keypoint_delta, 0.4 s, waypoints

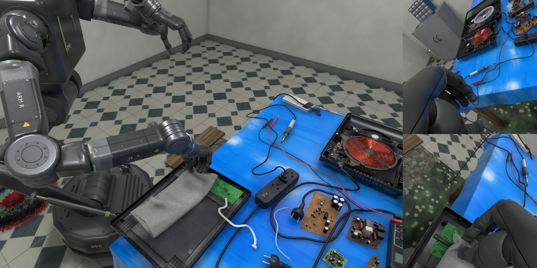R -27 627 597, -3 100 -4, 63 6 77, 3, tips 15 35 126, 20 53 126, 4 52 127, -13 47 122, -28 49 109. L -84 342 888, 17 98 -5, -96 17 24, 28, tips 15 -25 124, 21 -68 125, 4 -68 125, -12 -69 122, -28 -71 109. Camera 667, 0 63 78, 100 0 0

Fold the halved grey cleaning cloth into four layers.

R505504502503500503497499496t502525491i499487495m501491496r500500500l500500500 L500500500t500500500m500499500r500500500l500500501
